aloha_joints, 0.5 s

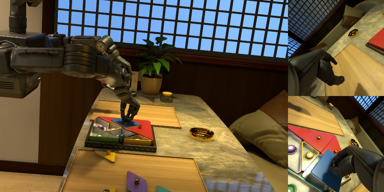R joints 101 30 -112 106 76 -42 41, 500 -4 107, -9 -1 -100, 71 70 -7, 7, tips 13 28 104, 20 47 105, 5 49 105, -9 35 47, -18 35 43. L joints 114 91 -108 123 69 -60 37, 471 382 200, 10 0 -99, -99 0 -10, 25, tips 12 -13 104, 13 -66 105, 5 -37 62, -8 -34 55, -18 -33 50. Torso joints 627. Base. Camera 504 -1380 539, 4 97 -23, 99 -2 10
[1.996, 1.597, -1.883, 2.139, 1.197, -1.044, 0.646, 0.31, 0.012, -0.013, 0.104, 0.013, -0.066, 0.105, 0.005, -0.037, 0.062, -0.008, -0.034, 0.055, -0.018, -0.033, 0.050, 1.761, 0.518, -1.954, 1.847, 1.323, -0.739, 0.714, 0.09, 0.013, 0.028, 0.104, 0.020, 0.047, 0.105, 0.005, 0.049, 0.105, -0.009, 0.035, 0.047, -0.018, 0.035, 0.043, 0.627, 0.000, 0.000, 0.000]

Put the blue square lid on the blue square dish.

[1.996, 1.597, -1.883, 2.139, 1.197, -1.043, 0.646, 0.31, 0.013, -0.014, 0.104, 0.013, -0.066, 0.105, 0.005, -0.037, 0.062, -0.008, -0.034, 0.055, -0.018, -0.033, 0.050, 1.716, 0.503, -1.963, 1.829, 1.283, -0.709, 0.716, 0.00, 0.014, 0.040, 0.100, 0.019, 0.041, 0.103, 0.005, 0.043, 0.102, -0.008, 0.035, 0.047, -0.018, 0.035, 0.043, 0.627, 0.000, 0.000, 0.000]
